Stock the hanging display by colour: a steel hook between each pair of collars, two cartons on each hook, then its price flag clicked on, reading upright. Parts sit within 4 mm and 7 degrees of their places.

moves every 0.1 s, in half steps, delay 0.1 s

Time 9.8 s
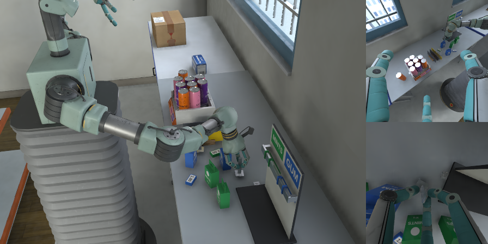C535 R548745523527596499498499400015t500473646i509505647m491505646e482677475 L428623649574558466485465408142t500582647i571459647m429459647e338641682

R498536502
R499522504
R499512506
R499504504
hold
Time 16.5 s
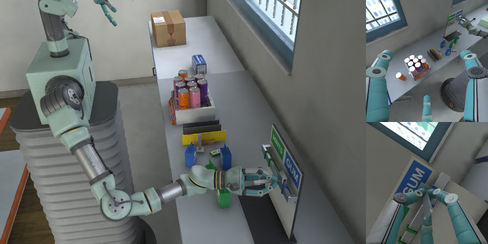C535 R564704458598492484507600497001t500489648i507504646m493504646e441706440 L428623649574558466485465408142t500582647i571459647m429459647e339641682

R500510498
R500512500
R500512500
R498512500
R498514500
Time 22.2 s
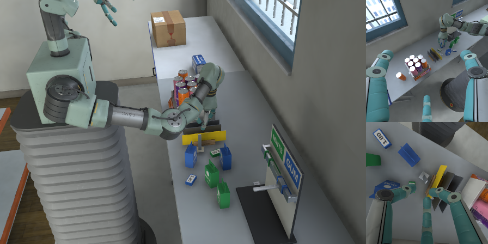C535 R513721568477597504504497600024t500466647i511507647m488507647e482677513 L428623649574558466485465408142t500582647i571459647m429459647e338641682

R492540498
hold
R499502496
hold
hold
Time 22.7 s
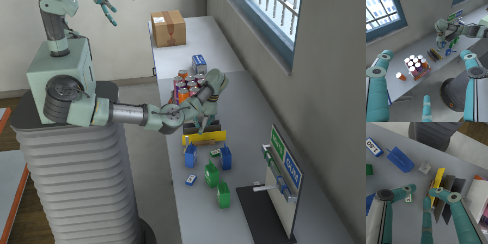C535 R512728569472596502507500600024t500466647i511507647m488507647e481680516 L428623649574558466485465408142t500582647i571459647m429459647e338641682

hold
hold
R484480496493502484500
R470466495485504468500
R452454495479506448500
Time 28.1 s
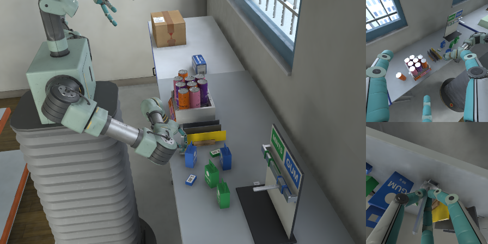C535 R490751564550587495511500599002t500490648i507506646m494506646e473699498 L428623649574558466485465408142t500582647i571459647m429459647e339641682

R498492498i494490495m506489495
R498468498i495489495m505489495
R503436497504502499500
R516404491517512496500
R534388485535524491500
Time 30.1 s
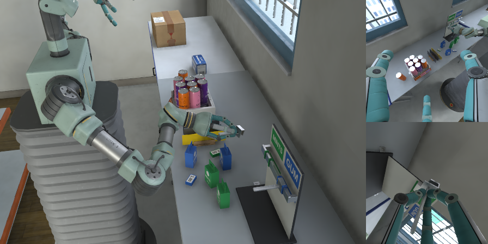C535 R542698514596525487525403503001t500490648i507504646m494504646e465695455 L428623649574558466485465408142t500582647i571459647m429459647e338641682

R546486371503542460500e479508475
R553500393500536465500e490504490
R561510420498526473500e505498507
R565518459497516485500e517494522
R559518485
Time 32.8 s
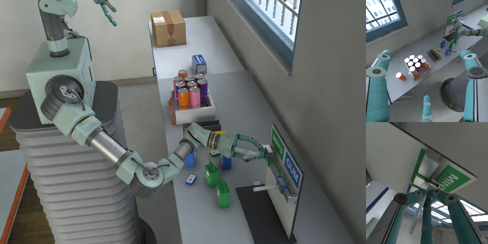C535 R560702491593509464508400495001t500490648i506505646m493504646e464695455 L427623649574557466485465408142t500582647i571459647m429459647e338641682

R502516500t500504498
R500496500t500505497i498493497
R502492500t500508496m507492495
Rt500511494i499493498
Rt500515492
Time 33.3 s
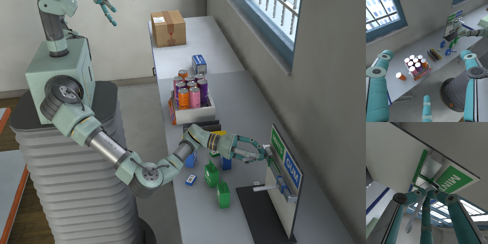C535 R560703491593509464508400496002t500488648i505504645m492502646e464695455 L428623649574558466485465408142t500582647i571459647m429459647e339641682

hold
hold
R502488502
R502480502
R502472502
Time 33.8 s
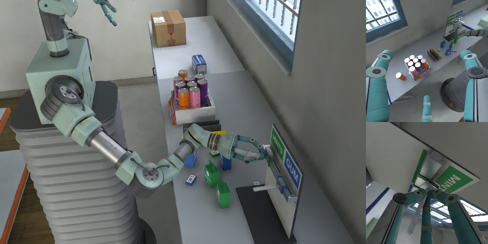C535 R560703491593509464508400496001t500489647i506505645m493503646e464695455 L427623649574558466485465408142t500582647i571459647m429459647e339641682

R502468500
R500470500500500500500
R498474498
hold
hold
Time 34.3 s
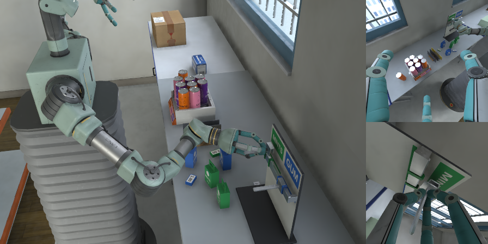C535 R560697492593509464508400496001t500489647i506504646m493504646e465693455 L428623649574558466485465408142t500582647i571459647m429459647e338641682

R498496498
R498496498
hold
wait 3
R497496495
hold
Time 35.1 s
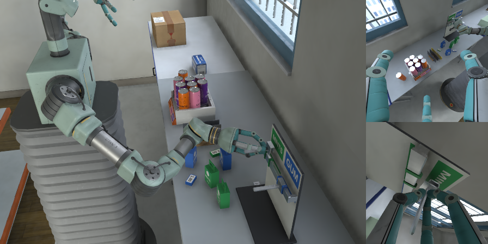C535 R560697491593509464508400496001t500489647i506504646m493504646e465693455 L428623649574558466485465408142t500582647i571459647m429459647e338641682

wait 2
R497498497
R496502499497504497500
R494508499491508494500
R494512501487512493500
R494512499489510493500e504510519
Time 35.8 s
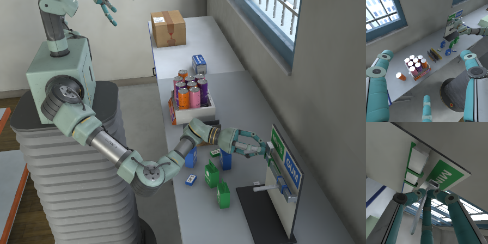C535 R560698491592506461506400498001t500489647i506504646m493504646e465695457 L428623649574558466485465408142t500582647i571459647m429459647e338641682

R494510499
R496510499
R497510497
R498512498
R500512498
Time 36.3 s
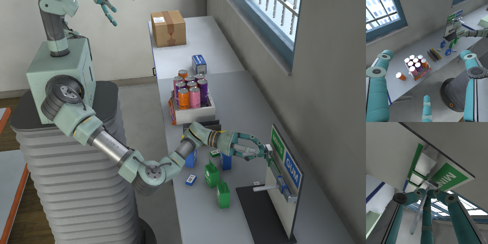C535 R559701491591503458504400502001t500489647i506504646m493504646e465696458 L428623649574558466485465408142t500582647i571459647m429459647e338641682

R502510498
R502510498
R500510498
R498512498
R497512497
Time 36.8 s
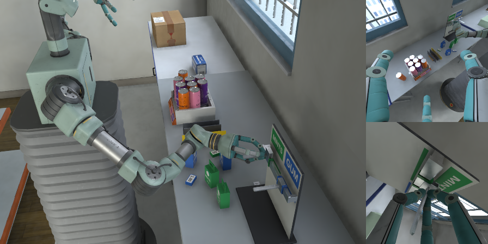C535 R560704491591503458504400502001t500489647i506504646m493504646e465697459 L428623649574558466485465408142t500582647i571459647m429459647e338641682

R497512497
R497510497
R497510497
R497510497
R496512499
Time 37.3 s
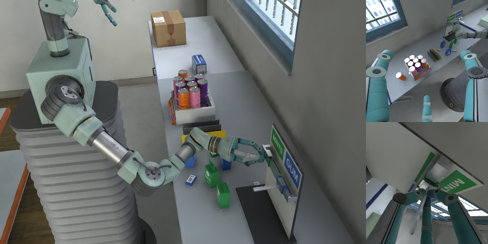C535 R560707491591503458504400502001t500489647i506504646m493504646e464699460 L428623649574558466485465408142t500582647i571459647m429459647e338641682

R496512499
R497510497
hold
hold
R497500497
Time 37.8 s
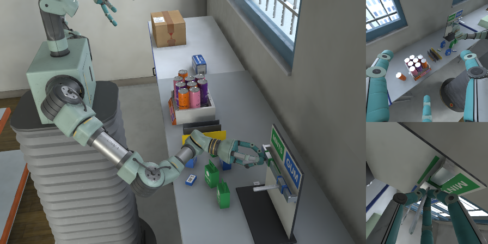C535 R560709491591503458504400502001t500489647i507505646m494504646e464700460 L428623649574557466485465408142t500582647i571459647m429459647e338641682

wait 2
Rt500495499i504502500m496502500
hold
Rt500495499i504502500m496502500
Rt500494499i505501500m495501500
Rt500494499i505501500m495501500
Rt500493500i505500500
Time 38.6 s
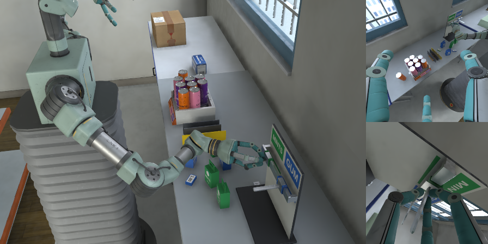C535 R560709491591503458504400502013t500483646i511508646m489507646e464700460 L428623649574558466485465408142t500582647i571459647m429459647e338641682

Rt500490501i501500500m499500500
Rt500490501i498499500m501500500
Rt500490501i497499501
Rm502500501
Rt500496500
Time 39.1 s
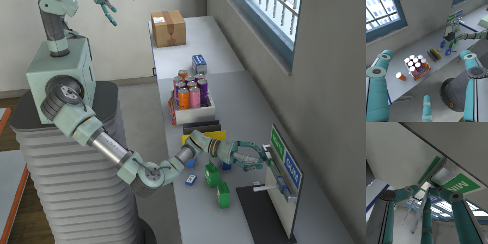C535 R560709491591503458504400502024t500469647i513507646m487507646e464700460 L428623649574558466485465408142t500582647i571459647m429459647e338641682

hold
hold
R488490499i499499499
R475484503e495500493
R455484508i499500499e488508489
R438490513e480516489
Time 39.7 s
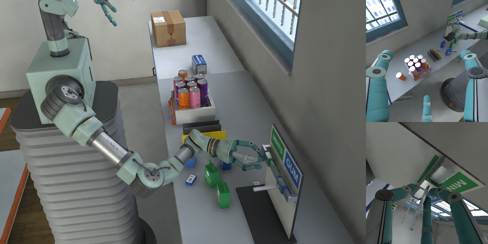C535 R557708492591503458504400502024t500466646i511506646m489507647e463700459 L428623649574558466485465408142t500582647i571459647m429459647e338641682

R414492516502500500500i501500500e468532489
R399494518507500504500i501500501e458538488
R409500512527496514500e456536484
R428510502549492528500e458528478
R446520494564492533500e461518473
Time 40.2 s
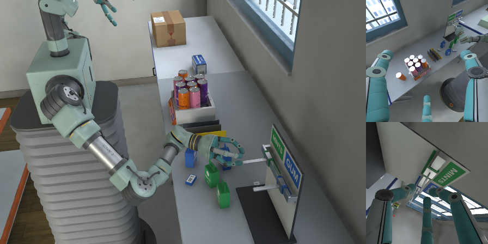C535 R539707496591512460509401493025t500466646i512507647m489507647e454707455 L427623649574557466485465408142t500582647i571459647m429459647e338641682

R453528491570492534500e460512466
R454532487573494531500e456506459
R452536485576496527500e450500448
R449540480577498522500e439496435
R446540477577502515500e427488424
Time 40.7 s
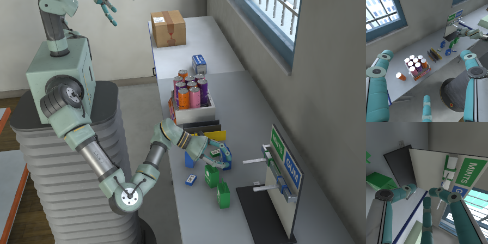C535 R528716494585550483533424444025t500466646i512507647m489507647e443708445 L428623649574558466485465408142t500582647i571459647m429459647e339641682

R441542470578506509500
R439544462579512505500
R435550451578516499500
R433554442573520494500
R439560441564522488500e347514471
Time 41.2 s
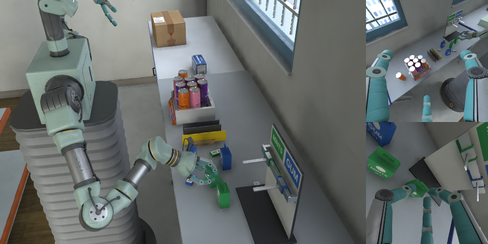C535 R515727487582556510530472409025t500466646i512507647m489507647e418705427 L428623649574558466485465408142t500582647i571459647m429459647e339641682

R453562444553524485500e355546514
R486556464533518489500e404562544
R516542485516510493500e465552545
R527520500
hold
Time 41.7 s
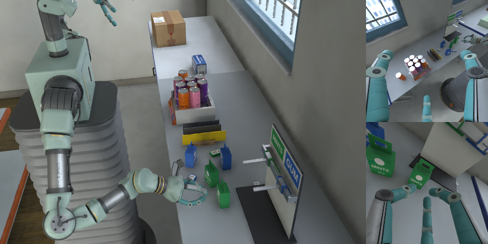C535 R510738479588546515517500401025t500466646i512507647m489507647e400714432 L427623649574557466485465408142t500582647i571459647m429459647e339641682

hold
hold
R496498499
hold
hold
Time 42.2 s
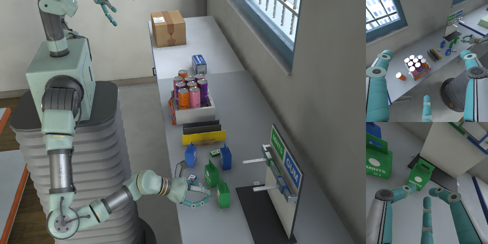C535 R512739479588546515517500401025t500466646i512507647m489507647e401714433 L427623649574558466485465408142t500582647i571459647m429459647e339641682

R500500500
R500500500502500500500
hold
R498498500
hold
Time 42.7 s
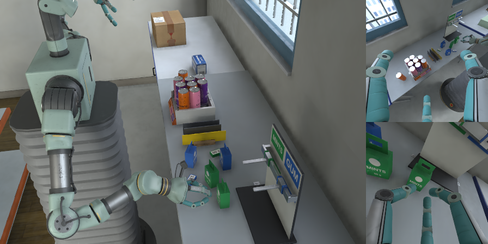C535 R512739479588546515517501401025t500466646i512507647m489507647e401714433 L428623649574558466485465408142t500582647i571459647m429459647e339641682

hold
hold
Rt500485502i504503500m496502500
Rt500486501
Rt500486501m496502500
Rt500486499i504502499m496502499
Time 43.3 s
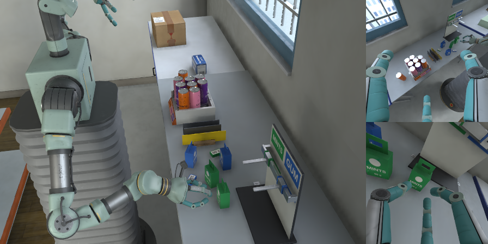C535 R512739479588546515517501401039t500452648i515509647m485509647e401714433 L428623649574558466485465408142t500582647i571459647m429459647e339641682

Rt500488500i505502500m496502500
Rt500490500i505503500m495503500
Rt500494500i504502500m495502500
Rt500494500
Rt500495500m498501500
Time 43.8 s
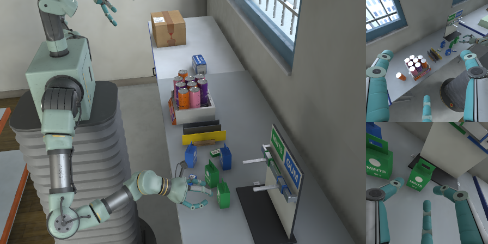C535 R512739479588546515517501401057t500438648i521512646m479512646e401714433 L428623649574558466485465408142t500582647i571459647m429459647e339641682

Rt500496500
Rt500496500
Rt500496500
Rt500496500
Rt500496500
Rt500496500
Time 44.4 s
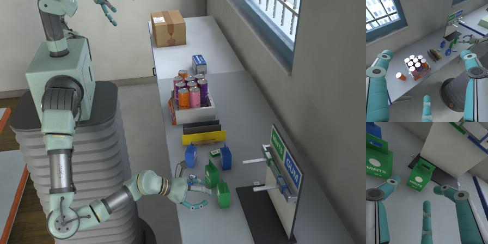C535 R512739479588546515517501401064t500429648i521512646m479512646e401714433 L428623649574558466485465408142t500582647i571459647m429459647e339641682

R516506502
R546520504498500500500t500497500
R566530507t500497499
R568532507
R554526508t500497499
R539518507t500499500
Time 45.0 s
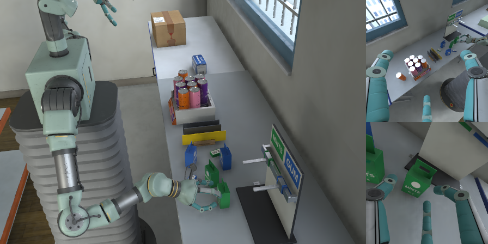C535 R523745480588546515517500401067t500425647i521512646m479512646e410718439 L428623649574558466485465408142t500582647i571459647m429459647e339641682

R523510507
R513506505t500499500
R505502503
hold
Rt500499500
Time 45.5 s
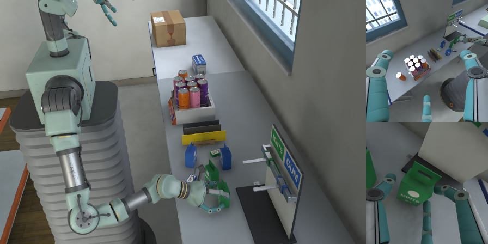C535 R528747482588546515517500401068t500423647i521512646m479512646e414720441 L427623649574557466485465408142t500582647i571459647m429459647e339641682

Rt500499500
Rt500499500
Rt500498500
hold
Rt500498499
Rt500497499
R498496498
Rt500499500
Rt500499500
Rt500498499
hold
Rt500502500i497499501m503499501
Rt500510504
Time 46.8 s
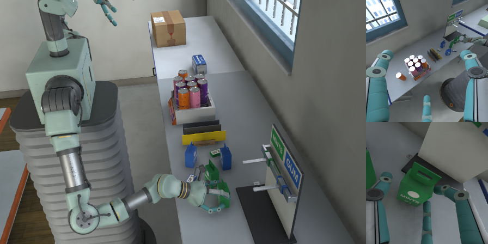C535 R528747482588546515517500401072t500416645i521512646m479512646e414719441 L428623649574558466485465408142t500582647i571459647m429459647e339641682

hold
Rt500510503i498498500m502498500
Ri498498500m502498500
Rt500504500i498498500m502498500
Rt500504500i497499500m503499500
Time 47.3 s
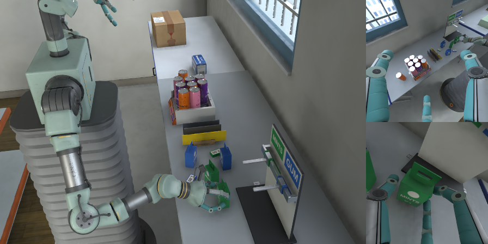C535 R528747482588546515517500401057t500430649i517510647m483510647e414719441 L428623649574558466485465408142t500582647i571459647m429459647e339641682

Rt500505500i497499500m503499500
Rt500506500i497499500m503499500
Rt500506500i498498500m503498500
Rt500506500i497498500m503498500
Rt500505500i497498500m503498500
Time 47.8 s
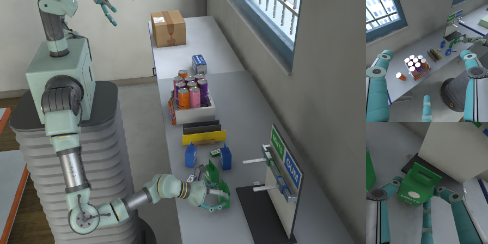C535 R528747482588546515517500401047t500438649i514508647m486508648e414719441 L428623649574558466485465408142t500582647i571459647m429459647e339641682

Rt500507500i496498499m504497499
Rt500508500
Rt500510500i496496498m505496497
Rt500511500i496495498m505494497
Rt500511500i496494497m504493497
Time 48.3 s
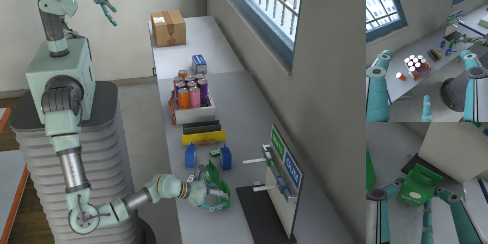C535 R528747482588546515517500401042t500442649i512508648m488509648e414719441 L428623649574558466485465408142t500582647i571459647m429459647e339641682

Rt500511500i496493497
Rt500512500
R498494500
R498470500e507488487
R498438500e514478476
R498400498500500498500e524464466
R500376498500502498500e534460467
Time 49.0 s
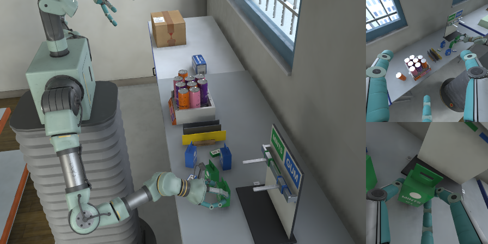C535 R528741482588546515517500401042t500442649i512508647m488508648e416716438 L428623649574558466485465408142t500582647i571459647m429459647e339641682

R519382496500510498500
R542406495500518500500
R560448499500516500500
R563476504
R542496503
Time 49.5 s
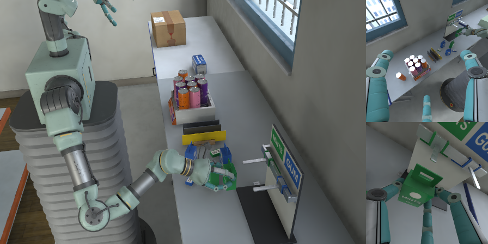C535 R535721481589545507508499400042t500442649i512508647m488508648e428714441 L428623649574558466485465408142t500582647i571459647m429459647e339641682

R520498501
hold
hold
hold
R504498499
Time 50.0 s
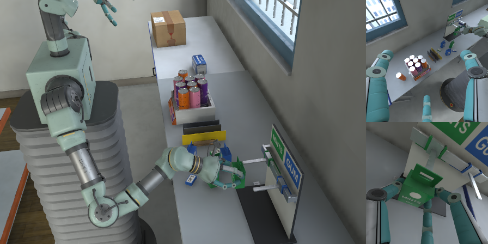C535 R540721482589545507508499400042t500442649i512508647m488508648e430714442 L427623649574557466485465408142t500582647i571459647m429459647e338641682

R513498497498500500500
R529496500
R541496501e536490512
R554494506
R560494505
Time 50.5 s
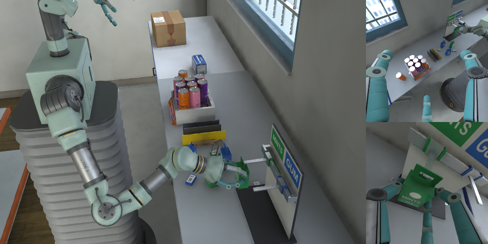C535 R545721482589545506508498400042t500442649i512508647m488508648e436713444 L428623649574558466485465408142t500582647i571459647m429459647e339641682

R562494508
R558496507
R542498505
R526498502
R511498498
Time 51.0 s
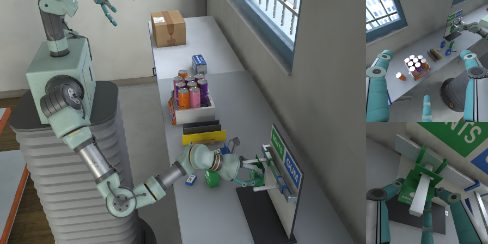C535 R558720484589545506508498400042t500442649i512508647m488508648e445711450 L428623649574558466485465408142t500582647i571459647m429459647e338641682

R502500498
hold
hold
hold
Rt500491499i503501500m497501500
Rt500492499
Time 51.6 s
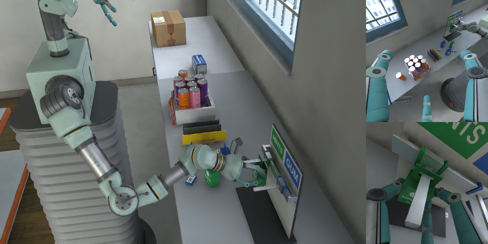C535 R559721484589545506508498400042t500442649i512508647m488508648e445711450 L428623649574558466485465408142t500582647i571459647m429459647e338641682

Rt500491499
Rt500493499i502502500m498502500
Rt500496500i503501500m497501500
hold
Rt500499501i503501500m497501500
